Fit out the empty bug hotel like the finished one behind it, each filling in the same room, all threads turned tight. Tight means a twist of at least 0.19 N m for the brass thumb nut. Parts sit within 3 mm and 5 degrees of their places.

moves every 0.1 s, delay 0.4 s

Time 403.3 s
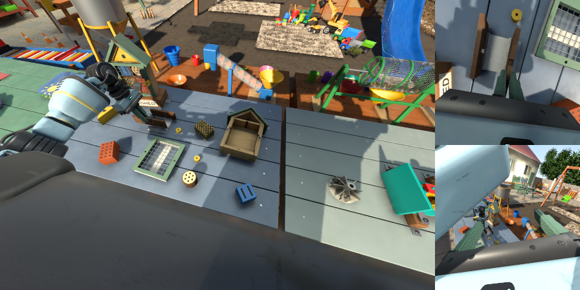C557 R535496287438508578569458559110e621548253 L419619362534594493478500402008e387577290 E515556

L562496486500477499500
L564500486500475499500
L563501486499475499500
L563500486499475499500
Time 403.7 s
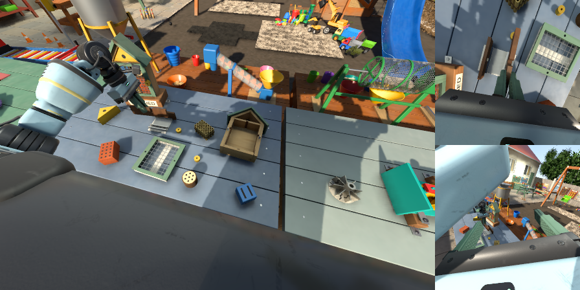C557 R535496287438508578569458559110e621549253 L427604360534594497490500400008e385573291 E515556

L563500486500475499500e536518510
L563500486500474500500e543518511
L562500486500474500500e547515512
L562500486500475499500e548509513
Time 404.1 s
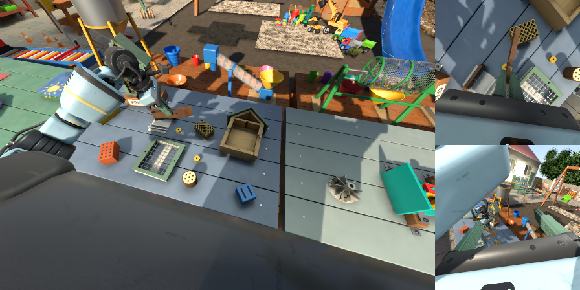C557 R535496287438508578569458559110e621549253 L451603355534594508521500402008e391580292 E515556

L562500485500475499500e547499515
L561500485499475500500e545486519
L560500485499475500500e545476521
L558502485500476499500e546472519
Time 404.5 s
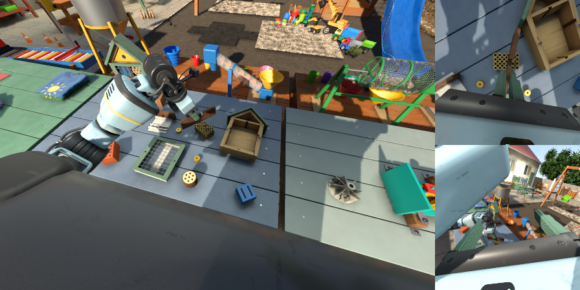C557 R535496287438508578569458559110e621549253 L481603348529593521559500419008e409587297 E515556

L553504487500478499500e546475513
L535510491500485499500e532484506
L518515495500492499500e516496501
L506512499500496499500
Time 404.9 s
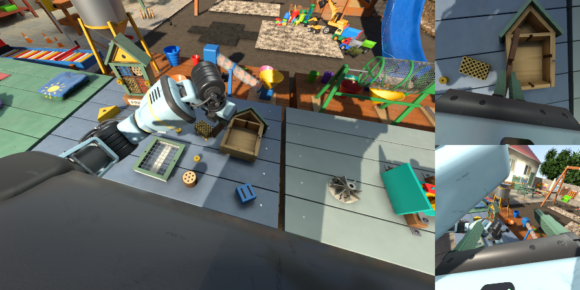C557 R535496287438508578569458559110e621549253 L508603342520594529584499446008e429582305 E515556

L501506499
L500501500
L500501500
hold
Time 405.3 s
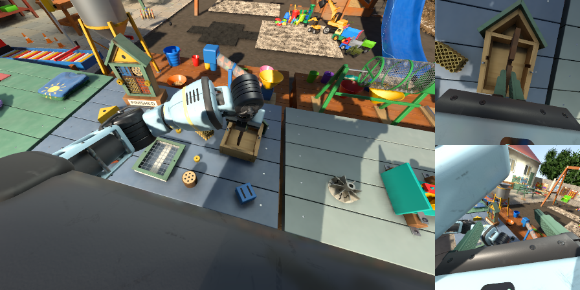C557 R535496287438508578569458559110e621549253 L524607338513593534594499467008e443575308 E515556

hold
L501502501501500501500
L501504503501500502500
L501505502
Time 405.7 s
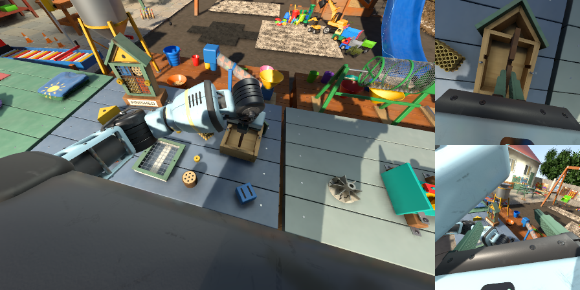C557 R535496287438508578569458559110e621548253 L524609338513593534595498468008e443576308 E515556

L500506501
L500507500
L500506500501500500500
L500506500
L500507500
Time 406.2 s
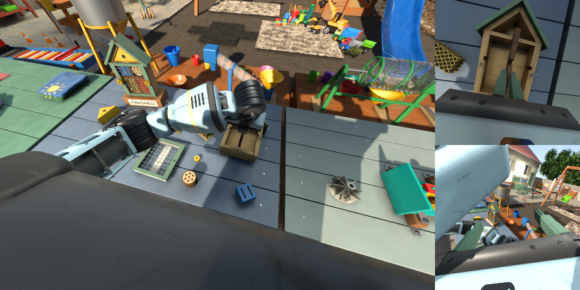C557 R535496287438508578569458559110e621548253 L525610339511593535595500468008e444576308 E515556

L499510500
L499515500
L500518501
L501518500
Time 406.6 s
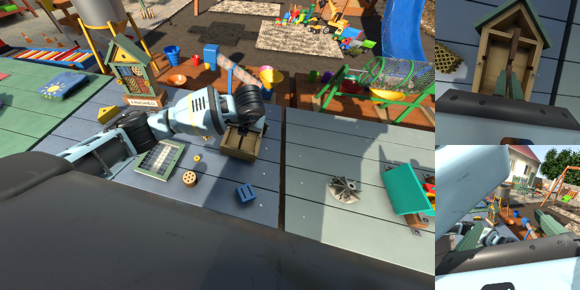C557 R535496287438508578569458559110e621548253 L525613339511593535595501468008e444577307 E515556

L500516500
L500512500
L500509500
L500507500
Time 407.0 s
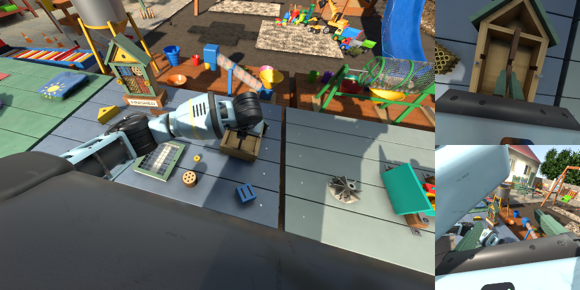C557 R535496287438508578569458559110e621548253 L525617339511593535595501468008e443579306 E515556

hold
L499502500500500500500
hold
hold
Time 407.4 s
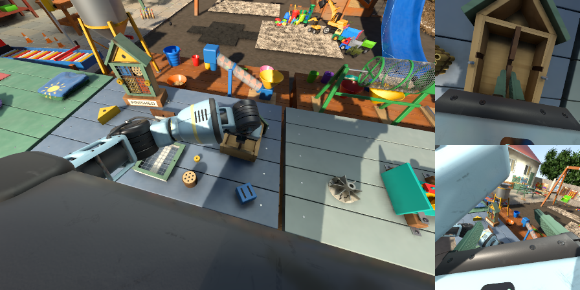C557 R535496287438508578569458559110e621548253 L525623339511593535595501468008e443581305 E515556

L500502500500500500512
hold
hold
hold
hold
